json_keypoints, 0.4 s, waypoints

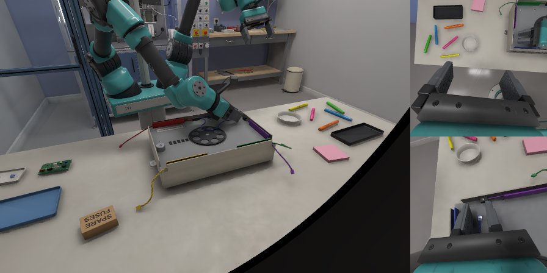R 704 111 84, 17 81 -56, 98 -20 0, 28. L 555 326 317, 61 -2 -79, -25 -95 -17, 94. Camera 1254 -341 422, -74 43 -52, 51 86 -1
{"right": {"points": [683.2, 13.3, 151.2, 679.9, 115.8, 84.4, 727.1, 106.1, 84.5]}, "left": {"points": [482.0, 328.3, 412.5, 540.8, 271.5, 307.8, 569.0, 380.3, 326.7]}}

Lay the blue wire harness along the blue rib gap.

{"right": {"points": [683.8, 14.7, 145.4, 694.8, 113.8, 77.9, 714.6, 109.7, 78.1]}, "left": {"points": [481.8, 328.7, 412.4, 540.6, 271.9, 307.6, 568.8, 380.7, 326.5]}}
